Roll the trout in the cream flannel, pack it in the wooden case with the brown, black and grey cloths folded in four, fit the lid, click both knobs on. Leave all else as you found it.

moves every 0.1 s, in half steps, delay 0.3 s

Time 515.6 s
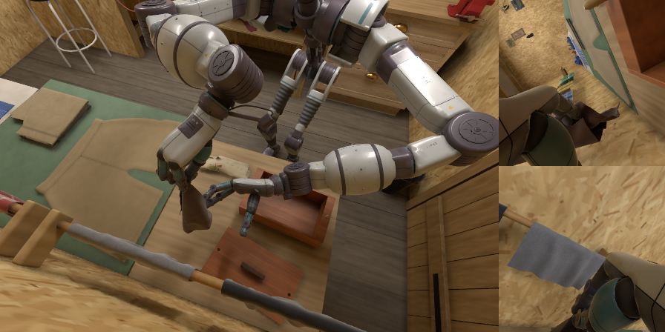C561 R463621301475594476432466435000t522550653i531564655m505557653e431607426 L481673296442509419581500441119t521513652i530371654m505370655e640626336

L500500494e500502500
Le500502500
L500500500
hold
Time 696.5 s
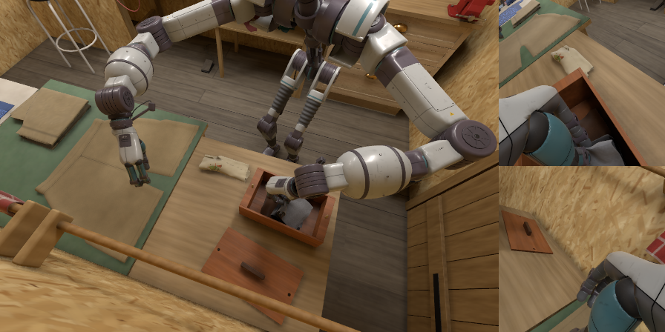C561 R409687340504598480520479404044t521526653i530590654m506591654e399655488 L532706325525596489587473460000t520453652i530435655m506433653e649639340

Lt500506500i500492499m500493500
hold
hold
Li500501500
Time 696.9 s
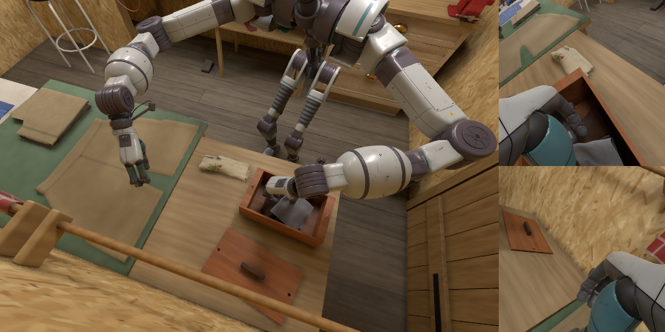C561 R409687340504598480520479404044t521526653i530590654m506591654e399655488 L532706325525596489587473460044t521475653i530409654m506411654e649639340

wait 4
L499498502
hold
hold
L498500499
hold
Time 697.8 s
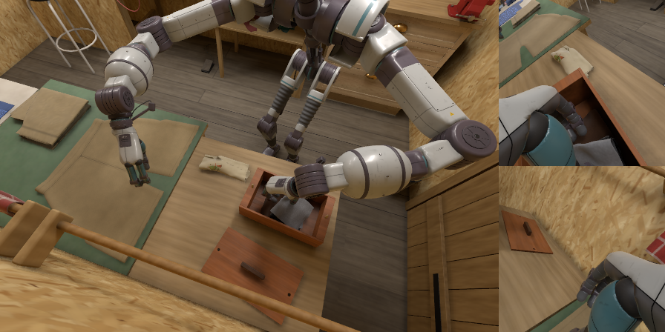C561 R409687340504598480520479404044t521526653i530590654m506591654e399655488 L532706325525596489587472460044t521474653i530410655m506410654e649639340

L500498500
L500498500
hold
hold
hold
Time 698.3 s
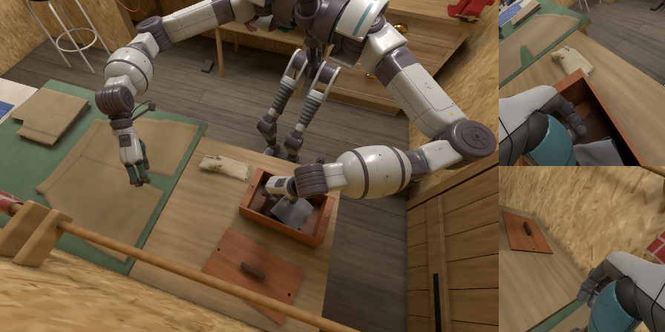C561 R409687340504598480520479404044t521526653i530590654m506591654e399655488 L532706325525596489587472460044t521474653i530410655m506410654e649638340

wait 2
L498482499501500503500
L499464497502500505500
R500500500 L500456496503500508500
L500454494503498508500
L505448487505496510500
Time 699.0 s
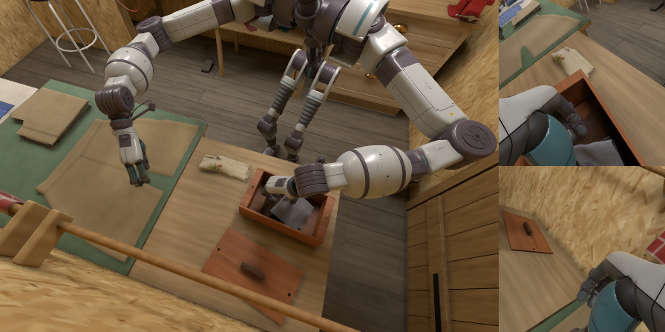C561 R409687339504598480520479404044t521526653i530590654m506591654e399655488 L531703325524597490588474460044t521474653i530410655m506410654e649638340

L512444479506494513500
L519442471505492515500
L524442464507492515500e536482518
L531452458507492515500e532480516
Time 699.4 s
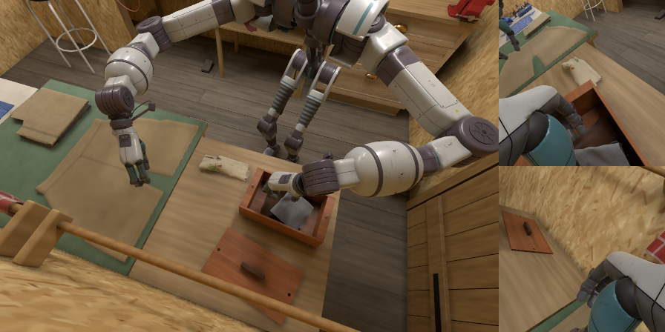C561 R409687339504598480520479404044t521526653i530590654m506591654e399655488 L532691322516599493591483461044t521474653i530410655m506410654e654635342

L532464454505492515500
L535478453504494512500
L535486451505494510500
L535492451503494508500
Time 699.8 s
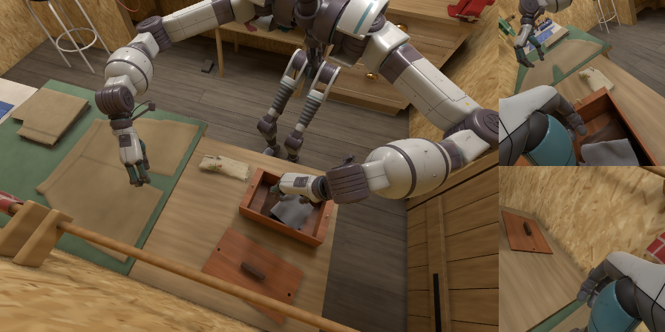C561 R409688340504598480520479404044t521526653i530590654m506591654e399656488 L538680314504600498594496466044t521474653i530410655m506410654e661632346

L539494448503494508500
L541494447503494510500
L542496445501494509500
L545496444502494507500
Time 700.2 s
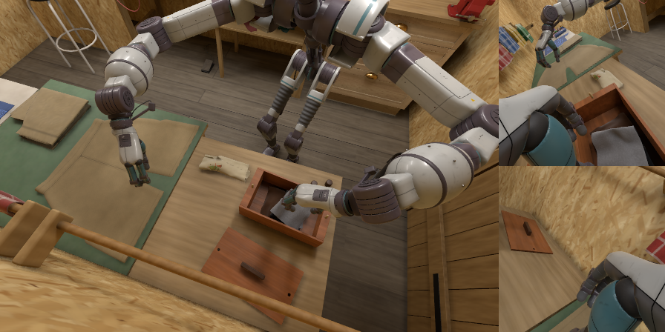C561 R409687339504598480520479404044t521526653i530590654m506591654e399656488 L546677303497600502595504470044t521474653i530410655m506410654e666632349

L544496446502496507500e507496505
L541498447502496507500e507492505
L541498449502496505500
L540500451500496504500
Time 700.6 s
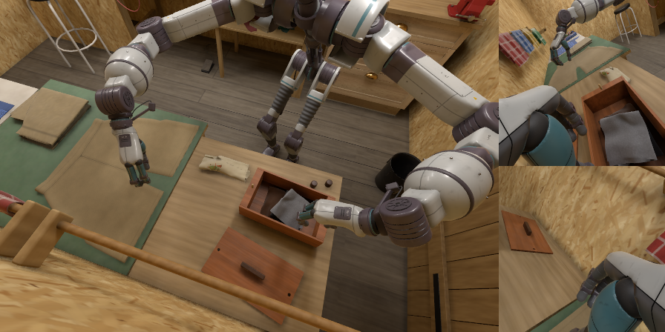C561 R409687340504598480520479404044t521526653i530590654m506591654e399656488 L554676293491600503596510474044t521474653i530410655m506410654e669632351

L539500453500496504500
L535500458500496504500
L531500464500496504500
L517500479
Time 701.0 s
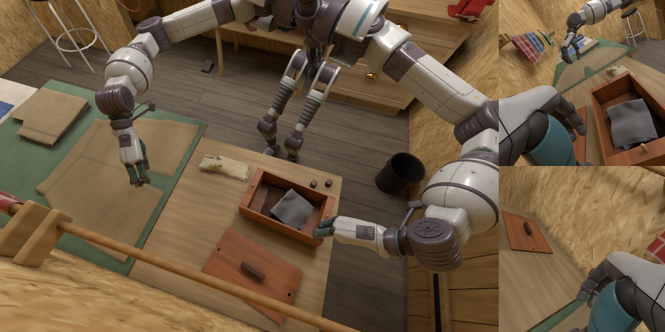C561 R409687339504598480520479404044t521526653i530590654m506591654e399655488 L564676280485599504596515477044t521474653i530410655m506410654e669632352

L505500493
hold
hold
hold
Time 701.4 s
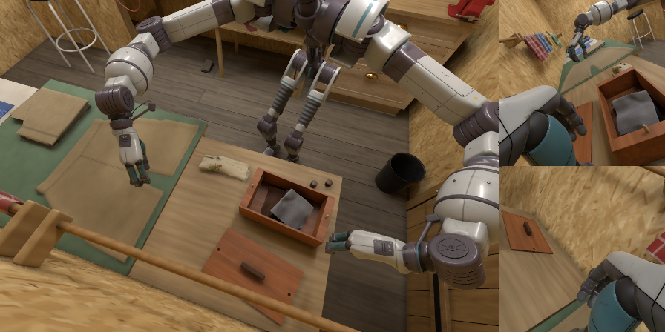C561 R409687339504598480520479404044t521526653i530590654m506591654e399655488 L568676275483598504596518479044t521474653i530410655m506410654e669633351

hold
R518500504502502501500t500497500i500504500m500503500
R536500512503506499500t500493500i500507500m500507500
R547500516502508501500t500490500i500510500m500509500
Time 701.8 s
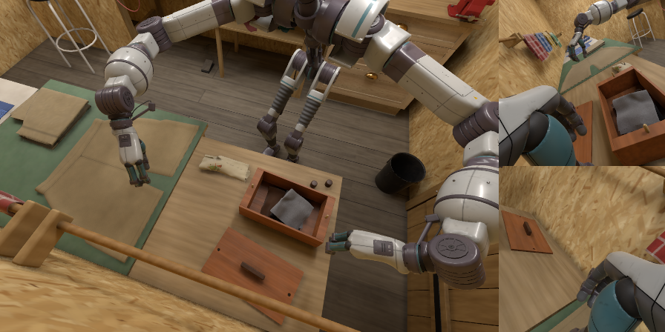C561 R409687339504598480520479404044t521526653i530590654m506591654e399655488 L568676275483598504596517479044t521474653i530410655m506410654e669633352

R551500517504510501500t500490500i500509500m500510500
R555500519504510500500m500506500
R559500520504510500500
R564500522506512500500e499494504
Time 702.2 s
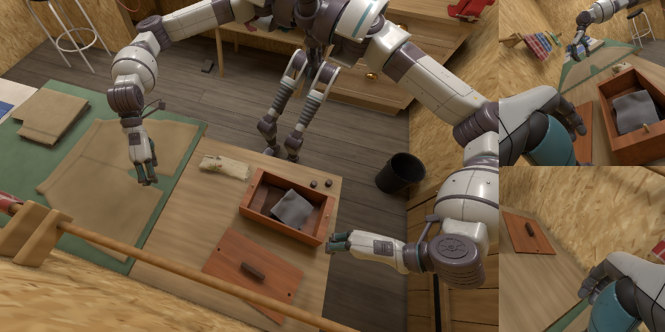C561 R419687343503598482515481403064t521516653i530600654m506600654e399655490 L568676275483598504596517479044t521474653i530410655m506410654e669633351

R566500523506514500500e498494499
R569500522506514500500e500500494
R571502522506512500500e502502488
R571498522506512500500
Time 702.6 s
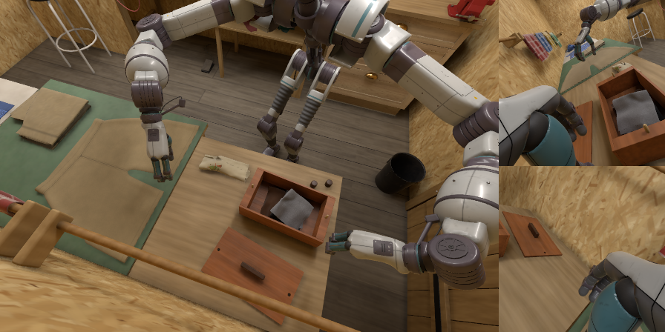C561 R432687348501599485505485401069t521513653i530603654m506603654e399655491 L568676275483598504596517479044t521474653i530410655m506410654e669633351

R568500524506514500500
R566506523506514500500
R565514520507514498500
R563524520509514499500
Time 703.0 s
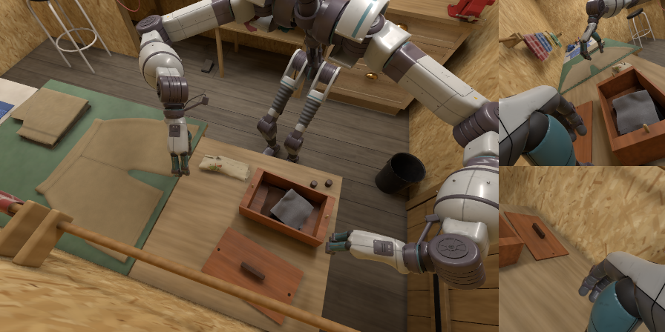C561 R448687353500599489495489401069t521513653i530603654m506603654e399656488 L568676275483598504596517479044t521474653i530410655m506410654e669633351

R559534520509512499500
R555538519506512500500
R551540517506512500500e514520475
R547538516506510500500e514518475
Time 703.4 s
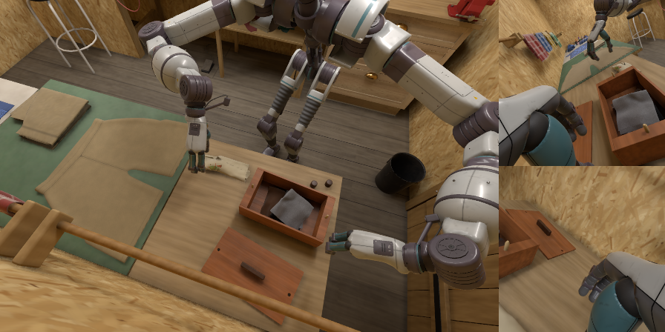C561 R463693359500600495483495402069t521513653i530603654m506603654e402660483 L568676275483599504596517479044t521474653i530410655m506410654e669633351

R542538514504510500500e514522480
R536536512504508500500
R530530511504506500500
R519516507503504499500
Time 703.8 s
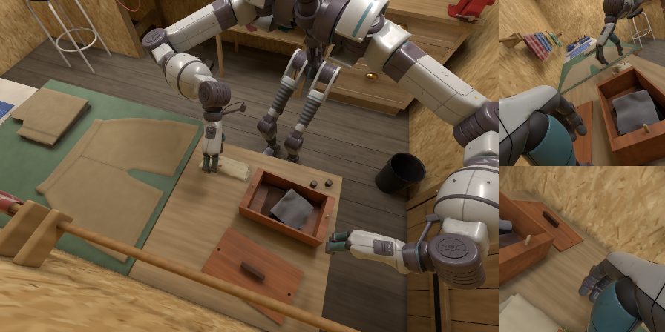C561 R472701362500600498476498403069t521513653i530603654m506603654e405665478 L568676275483599504596517479044t521474653i530410655m506410654e669633351

hold
R500500500
hold
hold
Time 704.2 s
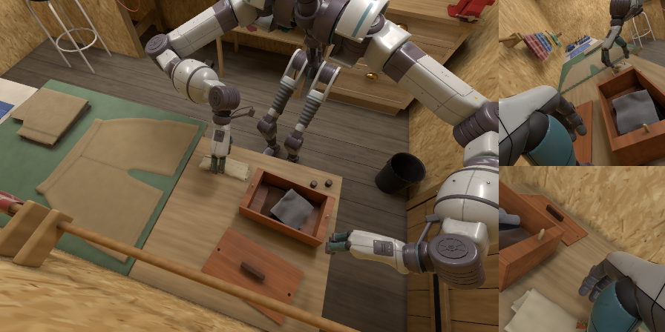C561 R476705363500600500473500404069t521513653i530603654m506603654e407668476 L568676275483598504596517479044t521474653i530410655m506410654e669633351

hold
R500508500
R500516500
R499524502
R499526502500502500500
R499528502
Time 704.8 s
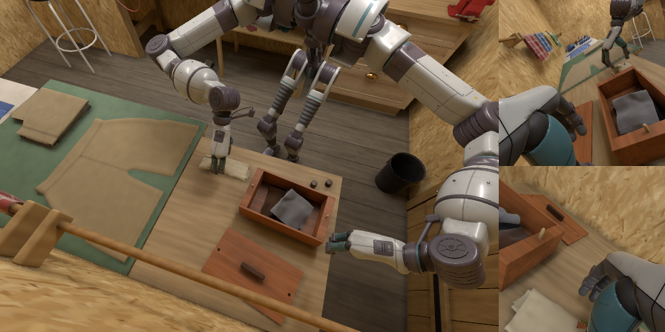C561 R476707363500600500473500404069t521513653i530603654m506603654e407669476 L568676275483598504596517479044t521474653i530410655m506410654e669633352

R500530500
R500530500e502508505
R500528500500502500500
R499524502
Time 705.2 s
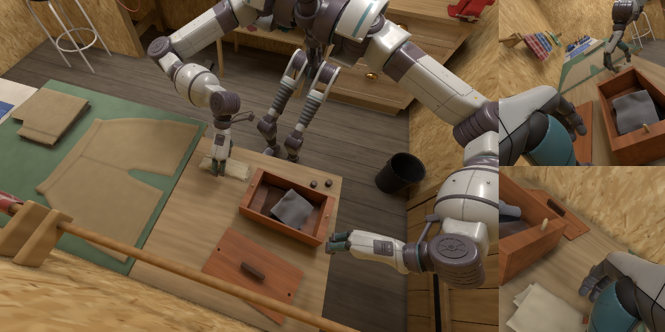C561 R476713364500600500472500404069t521513653i530603654m506603654e408672478 L568676275483598504596517479044t521474653i530410655m506410654e669633352

R499520502
R500510500
R500504500
hold
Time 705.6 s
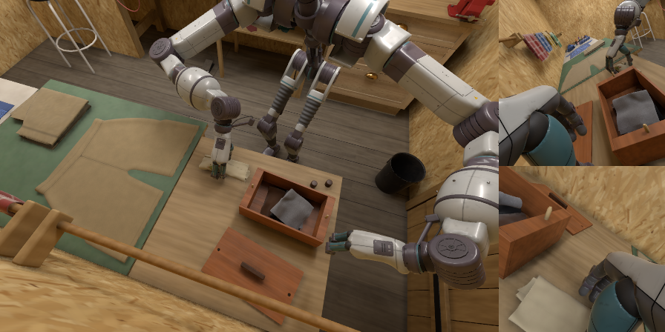C561 R476718364500600500471500404069t521513653i530603654m506603654e409674479 L568676275483598504596517479044t521474653i530410655m506410654e669633352

R500500500
hold
Rt500505500i500496500m500497500
Rt500507500i500495500m500495500
Ri500495500m500495500
Rt500504500i500495500m500495500
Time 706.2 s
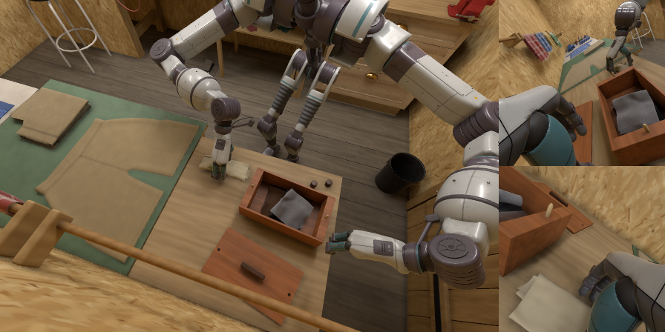C561 R476718364500600500471500404069t521513653i530602654m506603654e409674479 L568676275483598504596517479044t521474653i530410655m506410654e669632352

Rt500503500i500495500m500495500
Rt500503500i500495500m500495500
Rt500504500i500495500m500495500
Rt500504500i500495500m500495500
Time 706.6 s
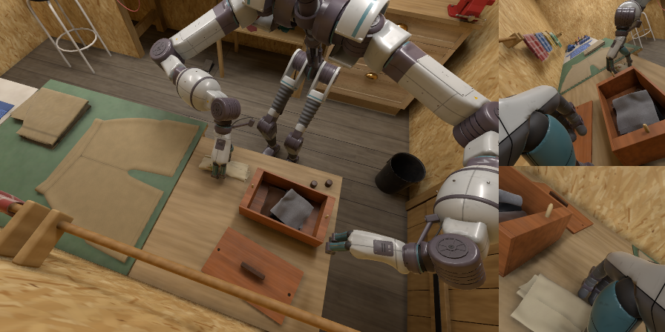C561 R476718364500600500471500404055t521520653i530595654m506596654e409674479 L568676275483598504596517479044t521474653i530410655m506410654e669633352

Rt500504500i500495500m500495500
Rt500505500i500495500m500495500
Rt500501500i500495500m500494500
Ri500494500m500499500
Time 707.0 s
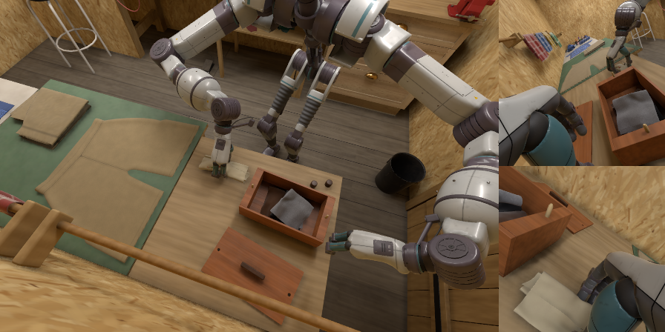C561 R476718364500600500471500404049t522521654i530590655m506592655e409674479 L568676275483598504596517479044t521474653i530410655m506410654e669632352

Ri500494500m500499499
Ri500493499
Rt500506499i500496499m500497499
Rt501510498i499494498m500496499
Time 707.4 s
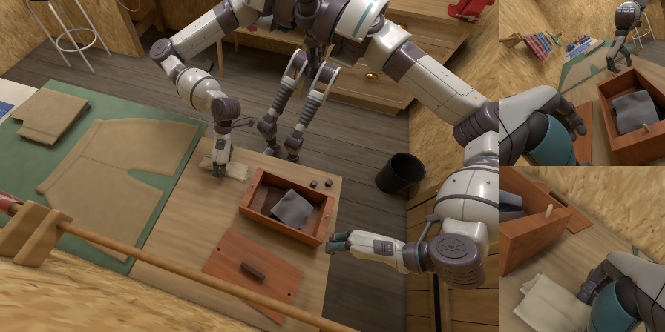C561 R476718364500600500471500404049t521519654i530587655m506590655e409674479 L568676275483598504596517479044t521474653i530410655m506410654e669632352

Rt501513498i499493498m500496499
hold
hold
Rt500506500i500496500m500498500
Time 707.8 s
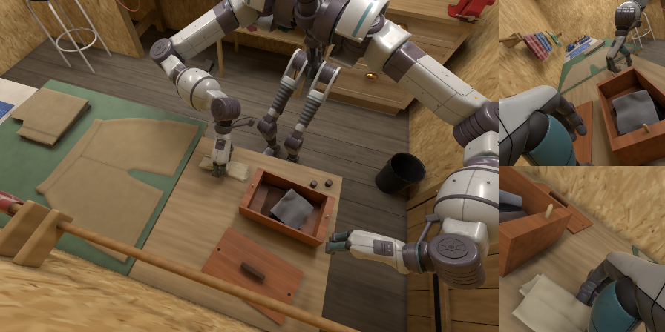C561 R476718364500600500471500404041t521524653i530583654m506587654e409674479 L568676275483598504596517479044t521474653i530410655m506410654e669633352

hold
Rm500497500
Rt500508499i500494499m500496500
hold
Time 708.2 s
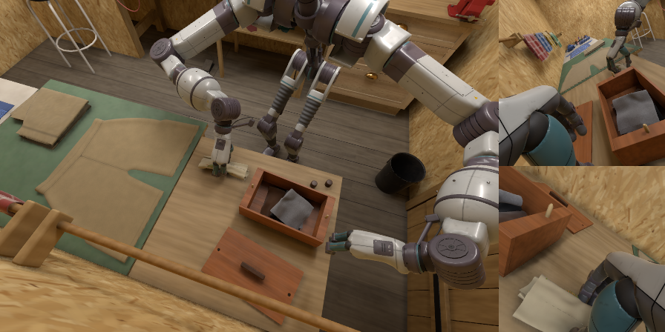C561 R476718364500600500471500404036t522527653i529582654m506586654e409674479 L568676275483598504596517479044t521474653i530410655m506410654e669632352

Ri500494499m500495500
Rt500509499m500495499
Ri500494499
Ri500493499
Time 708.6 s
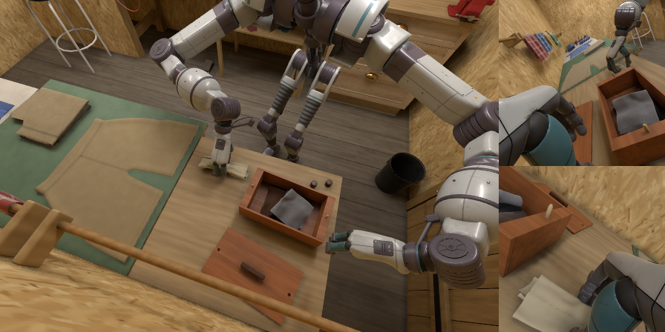C561 R476718364500600500471500404035t521527653i529581655m505585655e409674479 L568676275483598504596517479044t521474653i530410655m506410654e669632352

Rt501510498
Ri500493498m501495498
Rm501495499
hold
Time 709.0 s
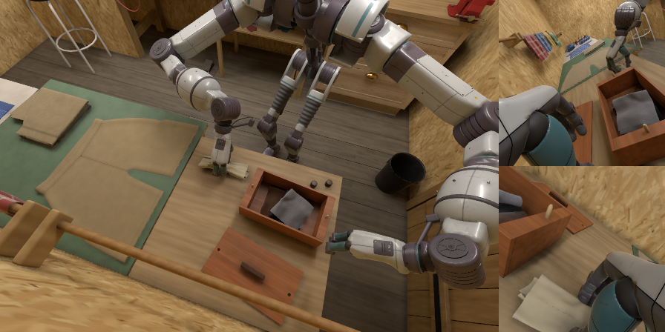C561 R476718364500600500471500404035t521527653i530580655m505584655e409674478 L568676275483598504596517479044t521474653i530410655m506410654e669633352

hold
Rt500505499i500501499m500501499
R500502500t500497500i500512500m500509500
Rt500491500i500518500m500514500
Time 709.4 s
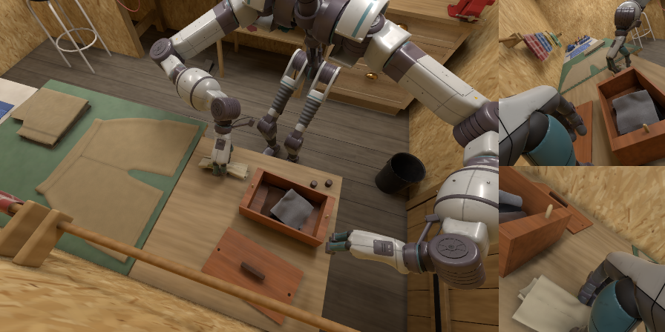C561 R476718364500600500471500404034t522527653i530579655m506583655e409674478 L568676275483598504596517479044t521474653i530410655m506410654e669633352

Rt500489500i500515500m500513500
Rt500493500i500508500m500507500
hold
hold
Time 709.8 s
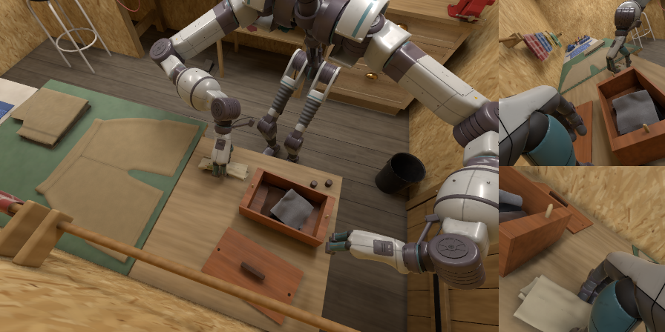C561 R476718364500600500471500404052t521522653i530594655m506594655e409674479 L568676275483598504596517479044t521474653i530410655m506410654e669633352

hold
hold
R500498500
hold
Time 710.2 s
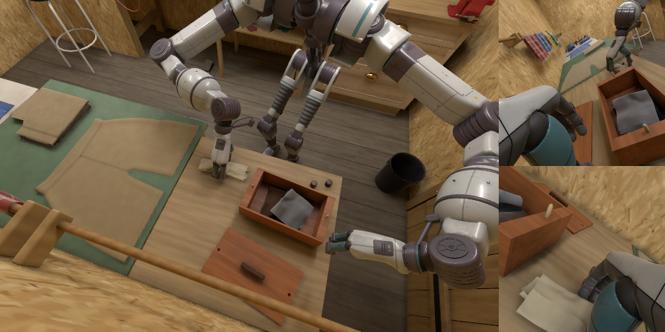C561 R476718364500600500471500404061t521517653i530598655m506599655e409674479 L568676275483598504596517479044t521474653i530410655m506410654e669632352

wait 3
R500498500
hold
R500500500
hold
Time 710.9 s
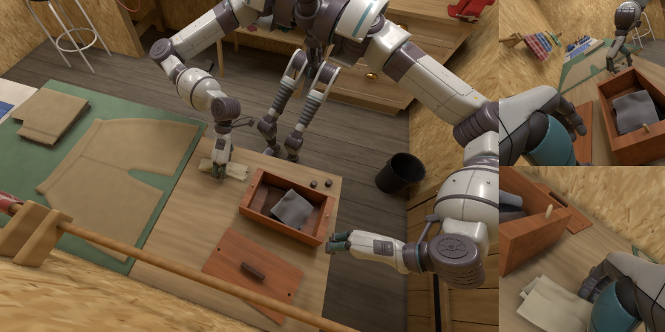C561 R476718364500600500471500404061t521517653i530598655m506599655e409674479 L568676275483598504596517479044t521474653i530410655m506410654e669633352

R500500500t500499500i500502500m500502500
R500494500t500495500i500505500m500505500
R500486500t500492500i500508500m500508500
R498482499t500490500i500510500m500510500
R499482497t500489500i500511500m500511500
R499484497t500489500i500511500m500511500
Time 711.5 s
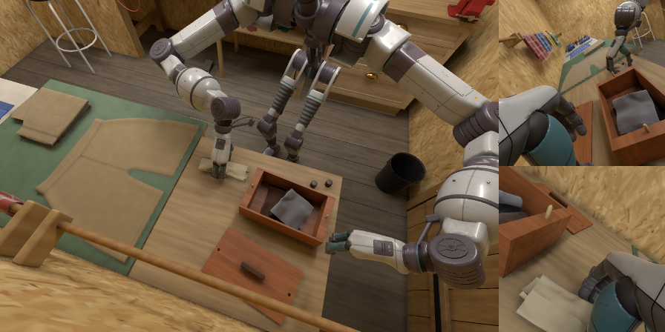C561 R476716364500600500471500404070t521513653i530603655m506603655e408674478 L568676275483598504596517479044t521474653i530410655m506410654e669633352

R500484496t500489500i500510500m500510500
R498484495497500501500
R498486493
R497488490497500501500e496490494
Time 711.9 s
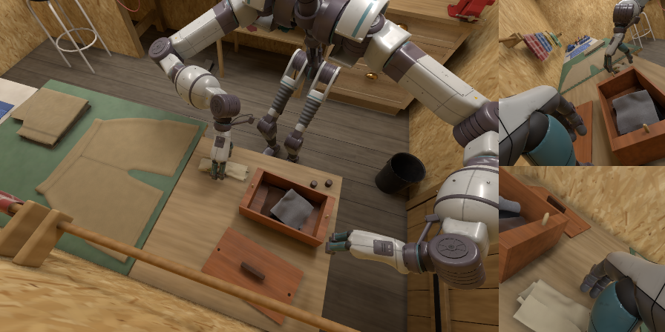C561 R476713363500600500471500404098t521499653i530618655m506617655e408672477 L568676275483598504596517479044t521474653i530410655m506410654e669633352

R495488485495500502500e496488494
R494490483
R494492481496500500500
R494494481496500500500
